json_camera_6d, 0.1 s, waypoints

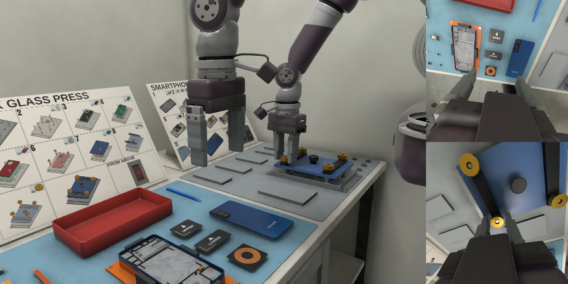R 202 41 853, 3 97 26, 61 19 -77, 36. L 10 15 523, 3 97 26, 65 -22 73, 88. Base. Camera 322, -4 -97 -25
{"right": {"position": [0.202, 0.041, 0.853], "rotation": [0.789, -0.179, 0.588, 0.614, 0.185, -0.767], "gripper": 0.036}, "left": {"position": [0.010, 0.015, 0.523], "rotation": [-0.759, -0.146, 0.634, 0.650, -0.216, 0.728], "gripper": 0.088}, "base": [0.000, 0.000, 0.000]}

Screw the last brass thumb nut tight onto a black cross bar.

{"right": {"position": [0.202, 0.041, 0.852], "rotation": [0.063, -0.252, 0.966, 0.998, -0.011, -0.068], "gripper": 0.036}, "left": {"position": [0.010, 0.016, 0.524], "rotation": [-0.757, -0.146, 0.636, 0.652, -0.217, 0.726], "gripper": 0.088}, "base": [0.000, 0.000, 0.000]}
